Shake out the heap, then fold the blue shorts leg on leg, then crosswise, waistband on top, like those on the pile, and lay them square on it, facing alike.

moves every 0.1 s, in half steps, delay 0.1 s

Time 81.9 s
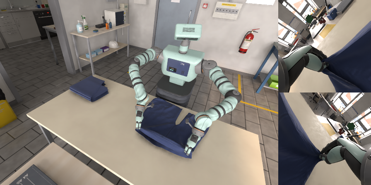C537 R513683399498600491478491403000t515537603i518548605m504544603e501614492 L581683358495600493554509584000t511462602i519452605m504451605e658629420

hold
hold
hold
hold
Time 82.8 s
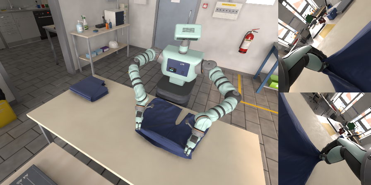C537 R513683399498600491478491403000t515537603i518548605m504544603e501614492 L581683357495600493554509584000t511462602i519452605m504451605e658629420

R494498494489502502500
R490500486486502503500 L498498499499500502500
R487500480482504505500 L499498497496500502500
R487504480480504506500 L499502497
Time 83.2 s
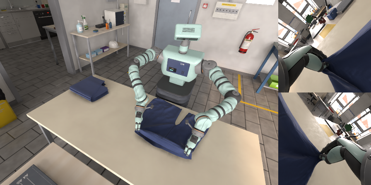C537 R511684395496598483477483404000t515537603i518548605m504544603e501616492 L581683357495600492554510584000t511462602i519452605m504451605e658629420

R490512486482502505500 L500508500
R493518493 L501516503
R499524502 L501524506501500498500
R503526507501500498500 L503528507504500498500
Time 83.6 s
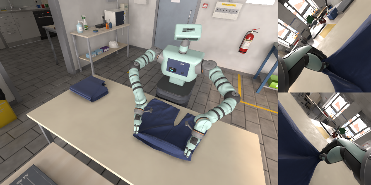C537 R509687392493596474476473407000t515537603i518548605m504544603e502622492 L581687356495599491554510584000t511462602i519452605m504451605e657632420

R503526509 L503526507
R503518509503502499500 L502520508503500499500
R502512508 L500512507
R502506508 L501504506
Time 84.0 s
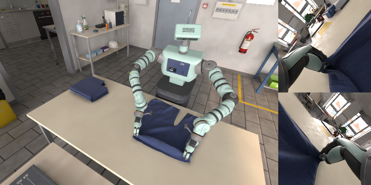C537 R510693392494597476475475406000t515537603i518548605m504544603e503625491 L582693357496600494554508584000t511462602i519452605m504451605e656634421

R501500506
hold
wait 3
R501496506
hold
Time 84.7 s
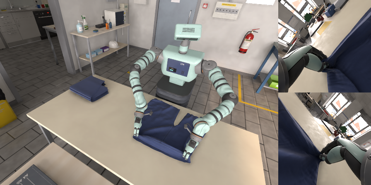C537 R510694393494597476475475406000t515537603i518548605m504544603e503625491 L582694357496600494554507584000t511462602i519452605m504451605e656634421

hold
R500496504
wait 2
L501498503t506474484i498521489m500511494
Lt504490495i499509496m500503498
Lt502510502i499495500m500493500
